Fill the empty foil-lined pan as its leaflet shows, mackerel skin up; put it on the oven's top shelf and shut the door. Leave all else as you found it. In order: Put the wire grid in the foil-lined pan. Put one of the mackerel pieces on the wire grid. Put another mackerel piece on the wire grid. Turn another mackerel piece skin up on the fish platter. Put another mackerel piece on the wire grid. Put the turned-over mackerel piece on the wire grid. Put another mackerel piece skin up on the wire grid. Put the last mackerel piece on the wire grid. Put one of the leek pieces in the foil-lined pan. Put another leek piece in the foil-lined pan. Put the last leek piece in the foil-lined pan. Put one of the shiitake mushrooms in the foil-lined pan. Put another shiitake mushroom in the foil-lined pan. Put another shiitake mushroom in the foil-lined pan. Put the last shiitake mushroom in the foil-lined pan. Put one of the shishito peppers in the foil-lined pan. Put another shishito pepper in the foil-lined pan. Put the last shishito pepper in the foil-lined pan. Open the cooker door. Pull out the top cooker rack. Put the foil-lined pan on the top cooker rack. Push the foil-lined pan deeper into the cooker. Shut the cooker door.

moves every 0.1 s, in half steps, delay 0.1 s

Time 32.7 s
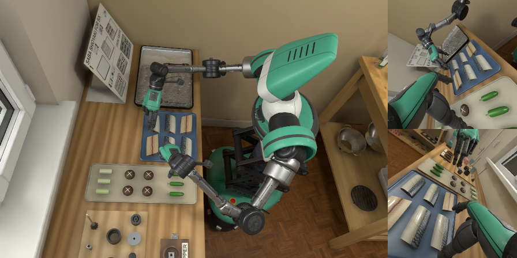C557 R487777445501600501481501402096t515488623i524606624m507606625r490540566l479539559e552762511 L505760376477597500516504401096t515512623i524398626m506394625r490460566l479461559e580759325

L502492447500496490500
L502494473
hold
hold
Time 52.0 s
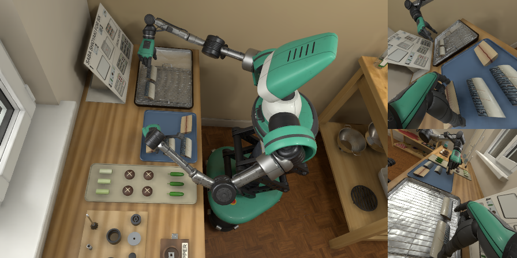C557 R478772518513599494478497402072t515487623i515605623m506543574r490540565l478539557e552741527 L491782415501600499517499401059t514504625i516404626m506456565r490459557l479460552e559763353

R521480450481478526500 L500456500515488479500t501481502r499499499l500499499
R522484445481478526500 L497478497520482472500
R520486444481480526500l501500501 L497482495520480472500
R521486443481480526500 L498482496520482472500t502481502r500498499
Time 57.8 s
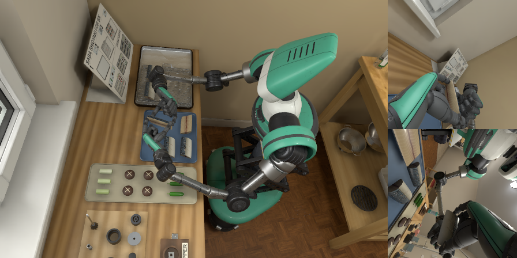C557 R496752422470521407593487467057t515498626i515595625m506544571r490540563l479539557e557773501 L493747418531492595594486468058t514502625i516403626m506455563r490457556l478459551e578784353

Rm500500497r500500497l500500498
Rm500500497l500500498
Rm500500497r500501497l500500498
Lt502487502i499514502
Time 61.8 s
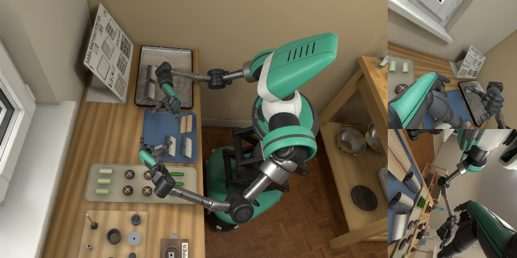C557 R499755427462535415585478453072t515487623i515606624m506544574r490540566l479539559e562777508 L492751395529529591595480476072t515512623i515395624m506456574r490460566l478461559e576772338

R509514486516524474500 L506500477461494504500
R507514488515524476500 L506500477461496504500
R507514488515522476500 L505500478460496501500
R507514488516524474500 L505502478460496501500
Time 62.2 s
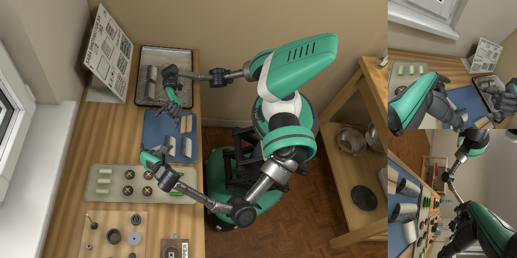C557 R500758425456552427571470436072t515488623i516606623m506544574r490540566l479539559e564777511 L492752390525553581596476486072t515512623i515395624m506456574r490460566l478461559e576765332

R506514487516524474500 L503502477462496502500
R506514487516524474500 L505502478462496502500
R507514485516524474500 L505502478460494501500
R506514487515524476500 L504502480459494503500
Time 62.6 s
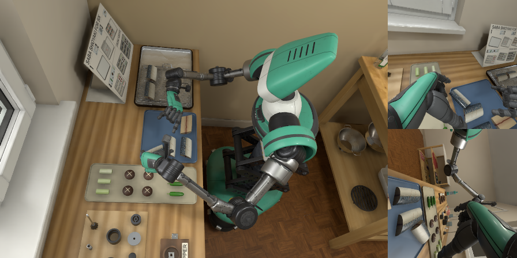C557 R501762423456568441553467422072t515488623i516606623m506544574r490540566l479539559e564776513 L493753385522573564597475495072t515512623i515395624m506456574r490460566l478461559e574758329

R506516487515524476500 L504502480461496504500
R506516487516524474500 L505502481462496502500
R506514487516524474500 L505504478460496501500
R504514485516524474500 L504504480460496501500
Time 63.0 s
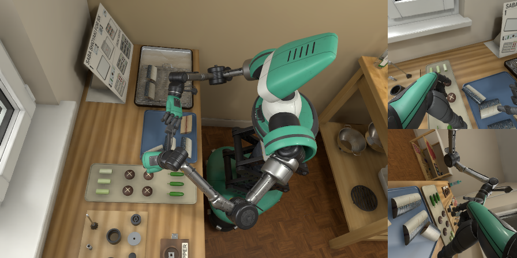C557 R502766421460581457533469411072t515488623i516606623m506544574r490540566l479539559e562774513 L494755380518589542597477506072t515512623i515395624m506456574r490460566l478461559e573753328

R503516487516524474500 L505504481462496502500
R503516487516524474500 L505506481462494502500
R503516487516524474500 L505506481460494501500
R504516485518522476500 L504506480460496501500
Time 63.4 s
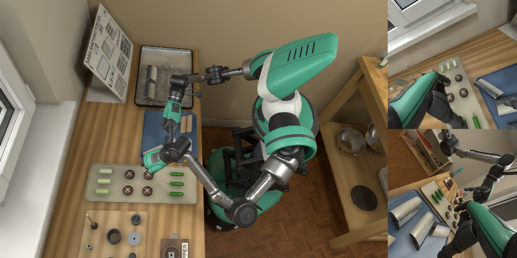C557 R503770419470592473512475404072t515488623i516606623m506544574r490540566l479539559e559772510 L494756374516597518597481515072t515512623i515395624m506456574r490460566l478461559e571749328

R504516485518522476500 L504506480460496501500
R503516487515524476500 L504508480460496501500
R503518487515524476500 L505508481462496502500
R502518488515524476500 L504508483462496502500
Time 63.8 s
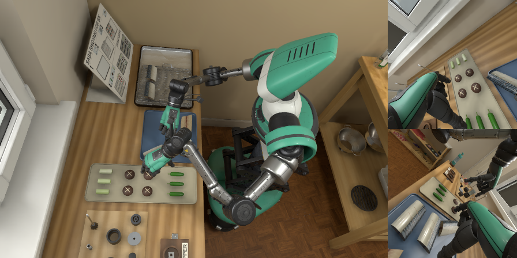C557 R504774416484598488492486401072t515488623i516606623m506544574r490540566l479539559e555769505 L495758369515598491597487523072t515512623i515395624m506456574r490460566l478461559e568746329

R503516487515520479500 L503506484466496503500
R502510491511516483500 L502506488476496501500
R502506494506508489500 L502502491484498500500
R501502498503504497500 L503500497
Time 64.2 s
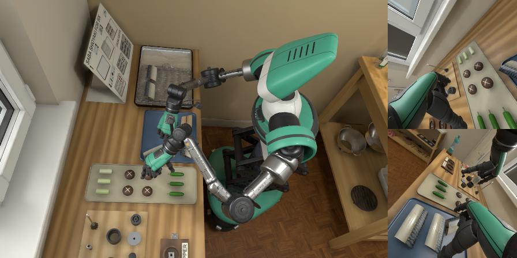C557 R505777415497600498478498402072t515488623i516606623m506544574r490540566l479539559e553766500 L495759365514595470596495527072t515512623i515395624m506456574r490460566l478461559e567745330

hold
hold
L500500500
hold
hold
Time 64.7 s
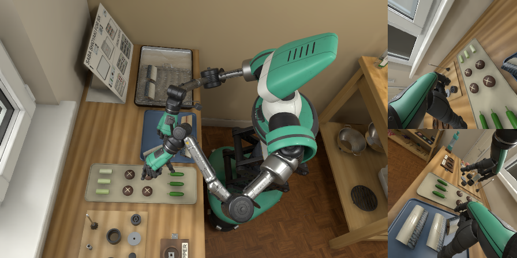C557 R505777414500600500475500403072t515488623i516606623m506544574r490540566l479539559e552766499 L496759364514593466596496528072t515512623i515395624m506456574r490460566l478461559e567745330

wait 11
R504524501
R507546501
R507562501
R503558500498500499500
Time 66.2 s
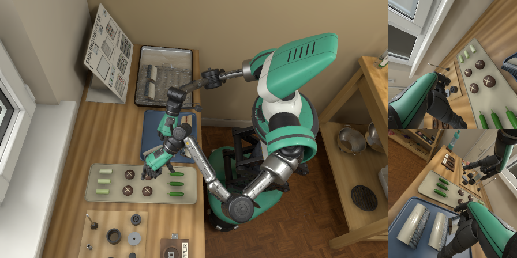C557 R506782415500600500475500403072t515488623i516606623m506544574r490540566l479539559e554768500 L496759364514593466596496528072t515512623i515395624m506456574r490460566l478461559e567745330

R502550501
R502534501500500500500
R502518501
hold
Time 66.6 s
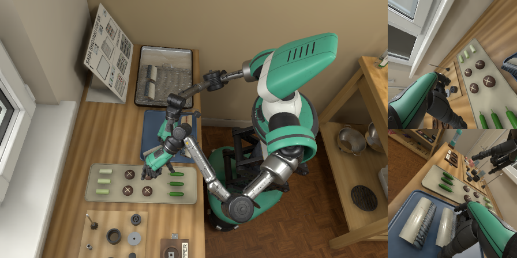C557 R506792415500600500475500403072t515488623i516606623m506544574r490540566l479539559e557772501 L496759364514593466596496528072t515512623i515395624m506456574r490460566l478461559e567745330

hold
Rt500508502i499491502
Rt500510502i499489502
Ri500491501
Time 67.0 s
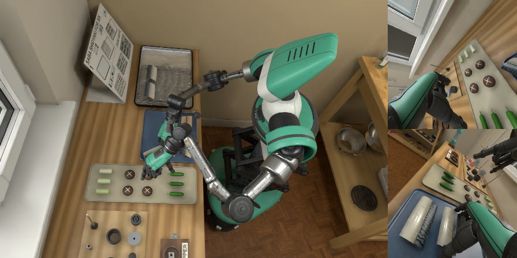C557 R506793415500600500475500403069t515489623i515603624m506544574r490540566l479539559e557773502 L496759364514593466596496528072t515512623i515395624m506456574r490460566l478461559e567745330

Rt500504501i500496501
Rt500511502i500490502m500500498r500500498l500501499
Rt501519503i501482503m500500497r500500497l501500497
R501498498t501521503i501479502m500500497r500500497l501500497
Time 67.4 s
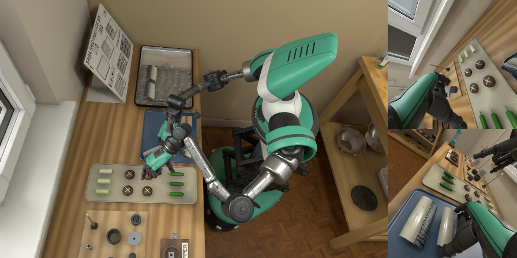C557 R507793415500600500475500403063t515493624i515598625m506544574r490540565l479539559e557773502 L496759364514593466596496528072t515512623i515395624m506456574r490460566l478461559e567745330

R506488499t501521502m500500497r500500497l501501497
R513474500m500500497r500500497l501500498
R510448500t500520502m500500497r500500497l500500498
R505428507m500500497r500500497l500500498
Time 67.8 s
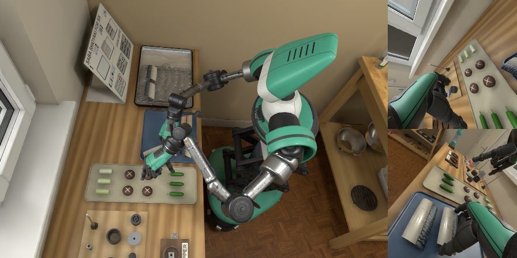C557 R508790415500600500475500403058t516497625i515596626m506544569r490540561l479539555e557772502 L496759364514593466596496528072t515512623i515395624m506456574r490460566l478461559e567745330

R496426533
R491444565m500500497r500501498l500501498
R486470589
R486490602i500481501m500500497r499501498 L501500506
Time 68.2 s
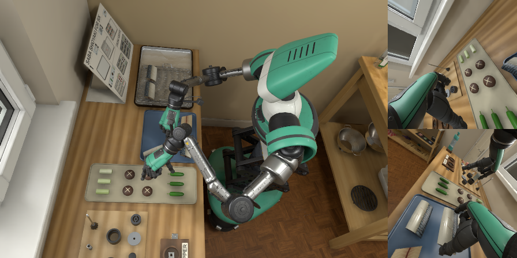C557 R507778421500600500475500403058t515497625i515596626m506544566r491540558l479540553e555768505 L496759364514593466596496528072t515512623i515395624m506456574r490460566l478461559e567745330

R485502607 L497508523
R485504607m500501499r500501499l500501499 L492520545e478504523
R484504604e527492564 L486532571
R483504605 L483538590
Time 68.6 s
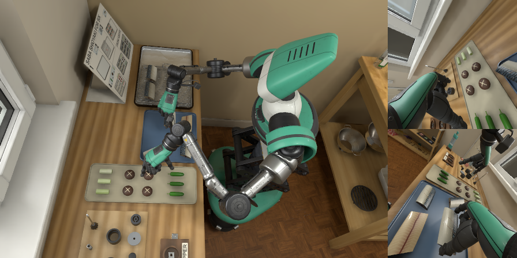C557 R504777442500600499475499403058t515497625i515595626m506544563r490541557l479541552e559768518 L495761369514593466596496528072t515512623i515395624m506456574r490460566l478461559e565745332

R483502605t501519502r499501499 L483540600
R485504607 L483542600
R486502605 L482542597
R484502604 L482542594
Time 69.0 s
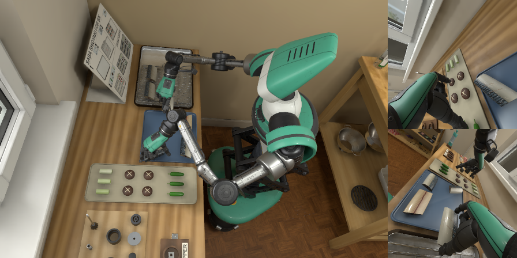C557 R500778466500600499475499403059t515497625i515595626m506545563r490542556l478541551e565766530 L491770390514593466596496528072t515512623i515395624m506456574r490460566l478461559e556748345

R484502604 L485536581
R485502599 L489526564
R489500582 L495514535
R494500557
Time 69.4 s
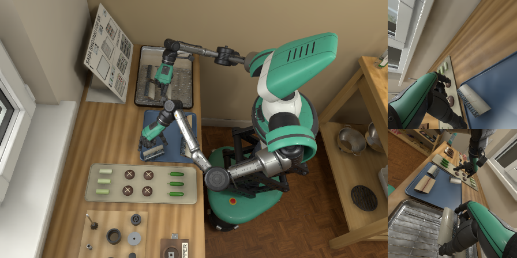C557 R498778485500600499475499403059t515497625i515595626m506545563r490542556l478541551e571764538 L488776404514593466596496528072t515512623i515395624m506456574r490460566l478461559e551751359

R497500529
R498500509
hold
hold
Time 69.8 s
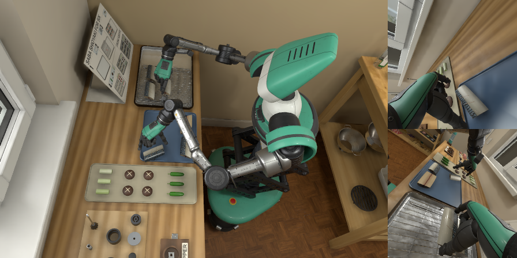C557 R497778492500600499475499403059t515497625i515595626m506545563r490542556l478541551e572762540 L488777406514593466596496528072t515512623i515395624m506456574r490460566l478461559e551751360

R500520500503500500500 L504520495503498503500
R500540500 L505540491505496504500e512516482
R501546498 L505554491
R500534500 L502550494
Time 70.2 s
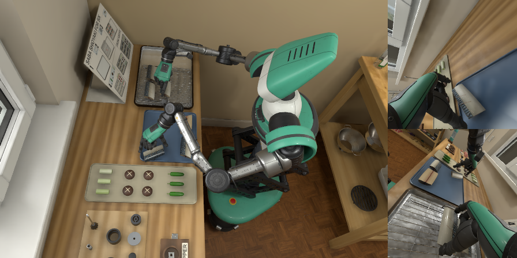C557 R497784492501600501475501403059t515497625i515595626m506545563r490542556l478541551e573764540 L488782405513594468595497530072t515512623i515395624m506456574r490460566l478461559e552753358

R502528501 L501544498
R502524501t500514502i501486502r500501500 L501532498t500498501i500503501
R500516500498500496500t500505501i500495501 L501518498t500492501i500508501
R498504499498498490500t500499500i500501500r500499500 Lt500488501i500511501
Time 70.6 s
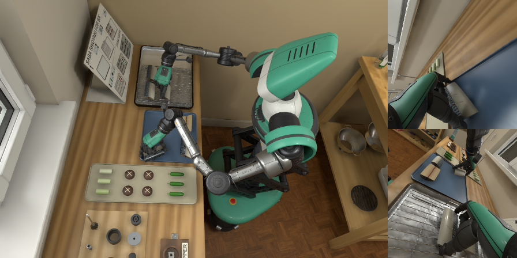C557 R497790493501600500475501403059t515496625i515596626m506545563r490543556l478541551e575766540 L489791404513594469595497530070t515511623i515396624m506456574r490460566l478461559e554757357

R498498499497498487500t500499500r500499500 Lt501500500i500508501
R498500499497500487500t500499500i500501500 Lt500497502i500508503
R499498502497502487500t500499500i500501500 Lt500494503i500511504m500500498r500500498l501499498
R499498502497500487500t500497499i500506499m500500502r500500501l500499501 L503502500m500500497r500500497
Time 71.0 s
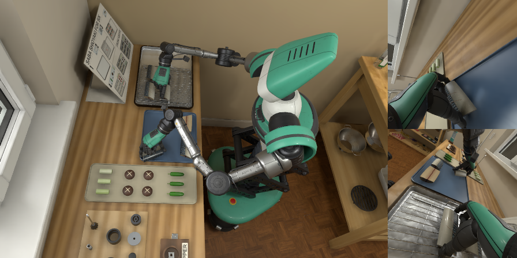C557 R497790492509600498476500403065t515492624i515599625m506545563r490542556l478541551e572765538 L488791404512594469595497530064t515507625i514398625m506456574r490460566l479461559e554757357

R497498500497500487500t500496499i500507498m500499505r500498503l501498503 Li501511502m500500497r500500497l500499498
R498494499498500490500t500496499m500500506r500499506l501498505 Lt500492502m500500497r500500497l500500498
R500470500498500493500m500500506r500499504 Lt500491502i501511502m500500497l500500498
R500440503m500500506r500500503 L503498500t500491502i501513503m500500497r500499498l500499498
